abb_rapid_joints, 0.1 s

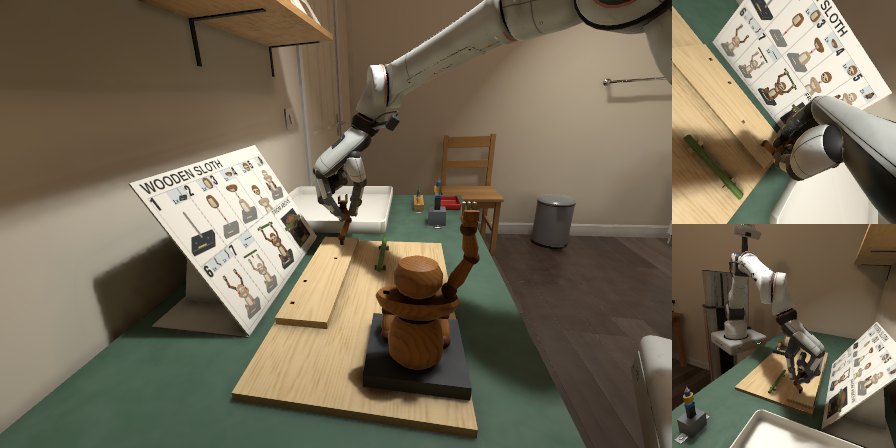R joints 20 34 73 9 65 -90, 738 -160 109, -5 -17 -98, 78 61 -14, 4, tips 22 52 176, 34 79 178, 8 75 176, -15 60 80, -31 59 72. Torso joints 409. Camera 315 462 360, 55 -75 -35, -82 -57 -6
MoveAbsJ [19.7,34.2,72.7,8.6,65.0,-89.5], vmax, fine, tool0;
g_MoveTo 3.8;
Set_thumb [21.7,51.7,175.8];
Set_index [33.5,78.9,178.2];
Set_middle [7.7,74.7,176.3];
Set_ring [-14.6,60.2,79.6];
Set_little [-31.1,59.3,72.2];
Set_torso [409.2];

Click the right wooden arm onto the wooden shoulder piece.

MoveAbsJ [19.7,34.0,72.3,8.2,65.5,-89.4], vmax, fine, tool0;
g_MoveTo 0.0;
Set_thumb [24.2,76.4,166.5];
Set_index [30.4,65.5,173.1];
Set_middle [7.6,66.2,172.2];
Set_ring [-14.9,60.7,79.2];
Set_little [-30.4,59.2,72.1];
